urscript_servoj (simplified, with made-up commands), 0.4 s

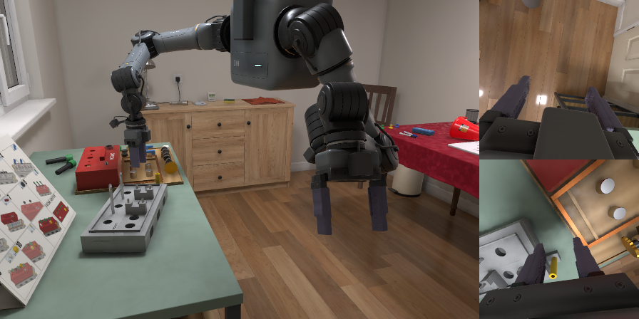R joints 83 53 -110 116 -68 -14 7, 380 -261 111, 0 1 -100, -59 -81 -1, 46. L joints -25 17 41 134 46 -107 9, 220 595 227, 16 41 -90, 98 -19 9, 94. Torso joints 577. Base. Camera 634 980 511, -45 -84 -31, -88 47 1
right: servoj([1.4527, 0.9286, -1.9170, 2.0262, -1.1932, -0.2525, 0.1221])
right: rq_move(131)
left: servoj([-0.4424, 0.3047, 0.7142, 2.3399, 0.8081, -1.8762, 0.1527])
left: rq_move(0)
set_torso([0.577])
set_base([0.000, 0.000, 0.0000])

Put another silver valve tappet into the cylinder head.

right: servoj([1.4456, 1.1615, -1.9256, 1.9607, -1.1453, -0.2174, -0.1776])
left: servoj([-0.4428, 0.3067, 0.7141, 2.3393, 0.8074, -1.8762, 0.1546])
set_base([0.000, 0.000, -0.0001])
